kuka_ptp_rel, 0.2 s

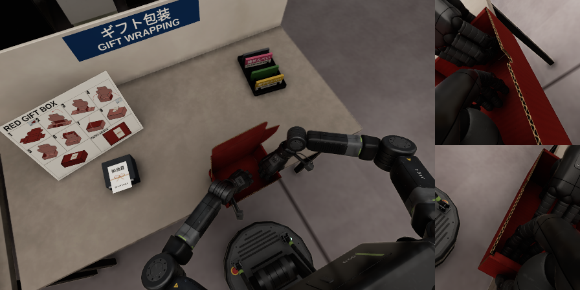R joints 53 36 -76 89 87 -64 -47, 383 -108 819, -12 -15 -98, -6 99 -14, 21, tips 13 30 121, 20 65 123, 4 68 123, -12 71 122, -28 73 109. L joints 52 34 -84 93 68 -40 -32, 406 40 798, 15 2 -99, -9 100 0, 71, tips 15 -5 125, 22 -99 124, 3 -85 125, -13 -87 122, -28 -89 109. Torso joints 368. Base. Camera 233 237 1818, 34 -18 -92, -44 -90 1

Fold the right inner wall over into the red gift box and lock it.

R: PTP_REL {A1 0.08, A2 0.23, A3 -0.21, A4 0.55, A5 -0.84, A6 0.10, A7 0.91}
R: GRIP(5.9)
L: PTP_REL {A1 0.00, A2 0.04, A3 -0.01, A4 0.05, A5 -0.02, A6 0.02, A7 0.02}
L: GRIP(57.1)
L: SET_index({index_x -0.5, index_y 8.0, index_z 1.5})
